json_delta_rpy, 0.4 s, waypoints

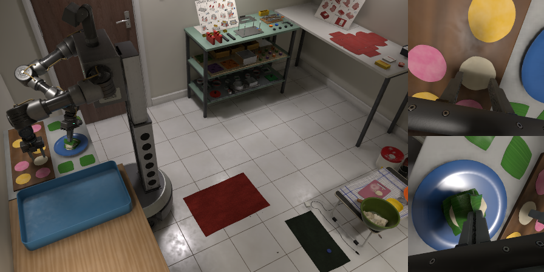R 314 27 51, 29 29 -91, 65 64 41, 3. L 497 94 46, -1 0 -100, -100 -3 1, 47. Base. Camera 184 1646 1376, -31 -67 -67, -91 42 1

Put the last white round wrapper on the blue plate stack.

{"right": {"position": {"x": 5.3, "y": 6.1, "z": -23.3}, "rotation": {"roll": -14.1, "pitch": 13.8, "yaw": -1.4}, "grip": 0.05}, "left": {"position": {"x": -0.8, "y": 1.0, "z": -19.3}, "rotation": {"roll": 0.0, "pitch": -0.1, "yaw": 0.0}}}
